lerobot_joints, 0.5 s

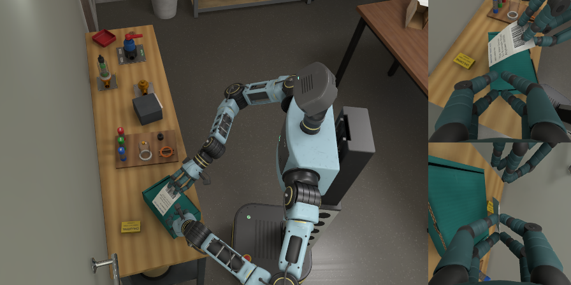R joints 55 20 -78 106 17 -51 49, 505 125 172, 62 60 -50, 36 35 86, 0, tips 19 -7 130, 19 6 131, -19 6 131, -19 -6 131. L joints 14 75 -25 118 87 -48 67, 480 238 150, 43 -52 -74, -77 -63 0, 3, tips 19 10 131, 19 -10 131, -19 -9 132, -19 10 131. Torso joints 719. Base. Camera 350 804 1470, 1 -58 -82, -99 -9 5
{"right_j1.pos": 54.7, "right_j2.pos": 20.2, "right_j3.pos": -77.8, "right_j4.pos": 106.4, "right_j5.pos": 16.8, "right_j6.pos": -51.2, "right_j7.pos": 48.6, "right_grip.pos": 0, "right_thumb_x.pos": 18.6, "right_thumb_y.pos": -7.0, "right_thumb_z.pos": 130.2, "right_index_x.pos": 18.6, "right_index_y.pos": 5.6, "right_index_z.pos": 130.5, "right_middle_x.pos": -18.6, "right_middle_y.pos": 6.0, "right_middle_z.pos": 131.3, "right_ring_x.pos": -18.6, "right_ring_y.pos": -6.2, "right_ring_z.pos": 130.8, "left_j1.pos": 14.1, "left_j2.pos": 74.6, "left_j3.pos": -24.8, "left_j4.pos": 118.1, "left_j5.pos": 87.4, "left_j6.pos": -48.3, "left_j7.pos": 66.6, "left_grip.pos": 3, "left_thumb_x.pos": 18.8, "left_thumb_y.pos": 9.5, "left_thumb_z.pos": 130.9, "left_index_x.pos": 18.6, "left_index_y.pos": -9.6, "left_index_z.pos": 130.8, "left_middle_x.pos": -18.6, "left_middle_y.pos": -9.1, "left_middle_z.pos": 131.6, "left_ring_x.pos": -18.6, "left_ring_y.pos": 9.9, "left_ring_z.pos": 130.7, "t1.pos": 719.1, "forward.pos": 0.0, "left.pos": 0.0, "turn_left.pos": 0.0}

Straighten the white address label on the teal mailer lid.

{"right_j1.pos": 54.0, "right_j2.pos": 19.4, "right_j3.pos": -79.1, "right_j4.pos": 104.1, "right_j5.pos": 14.7, "right_j6.pos": -49.6, "right_j7.pos": 50.0, "right_grip.pos": 0, "right_thumb_x.pos": 18.6, "right_thumb_y.pos": -2.5, "right_thumb_z.pos": 128.4, "right_index_x.pos": 18.6, "right_index_y.pos": -1.7, "right_index_z.pos": 127.0, "right_middle_x.pos": -18.6, "right_middle_y.pos": -3.6, "right_middle_z.pos": 127.1, "right_ring_x.pos": -18.6, "right_ring_y.pos": 2.1, "right_ring_z.pos": 126.8, "left_j1.pos": 14.2, "left_j2.pos": 74.4, "left_j3.pos": -24.9, "left_j4.pos": 118.2, "left_j5.pos": 87.1, "left_j6.pos": -48.4, "left_j7.pos": 66.8, "left_grip.pos": 3, "left_thumb_x.pos": 18.8, "left_thumb_y.pos": 9.6, "left_thumb_z.pos": 130.9, "left_index_x.pos": 18.6, "left_index_y.pos": -9.6, "left_index_z.pos": 130.7, "left_middle_x.pos": -18.6, "left_middle_y.pos": -9.1, "left_middle_z.pos": 131.6, "left_ring_x.pos": -18.6, "left_ring_y.pos": 10.0, "left_ring_z.pos": 130.7, "t1.pos": 719.3, "forward.pos": 0.0, "left.pos": 0.0, "turn_left.pos": 0.0}
